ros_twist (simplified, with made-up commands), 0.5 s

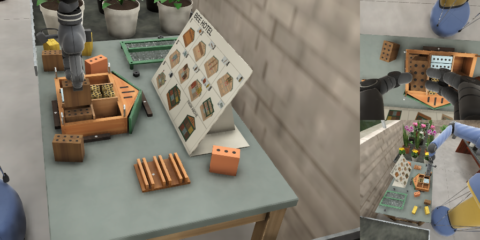R 488 -452 158, -2 -3 -100, 15 99 -3, 28, tips 0 -28 160, 15 22 161, -15 22 160. Base. Camera 282 -1409 754, 40 70 -60, 89 -45 7

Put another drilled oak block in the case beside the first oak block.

twist: {linear: {x: -0.002, y: 0.019, z: -0.016}, angular: {x: 0.00, y: 0.00, z: 0.00}}
gripper: {position: 0.013}
thumb: {thumb_x: 0.000, thumb_y: 0.000, thumb_z: 0.000}
index: {index_x: 0.000, index_y: 0.000, index_z: 0.000}
middle: {middle_x: 0.000, middle_y: 0.000, middle_z: 0.000}
cmd_vel: {linear: {x: 0.000, y: 0.000}, angular: {z: 0.000}}
